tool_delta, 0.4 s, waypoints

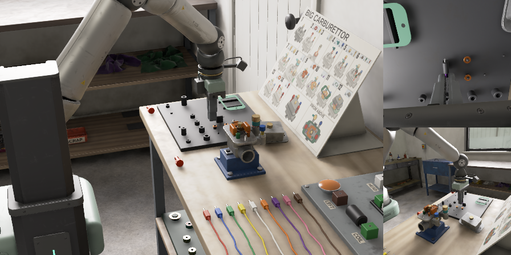R 32 764 1629, 0 100 0, 26 0 -96, 4. Camera 1649, -2 44 90, 100 3 0

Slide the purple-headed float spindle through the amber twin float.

R488500500500500500501
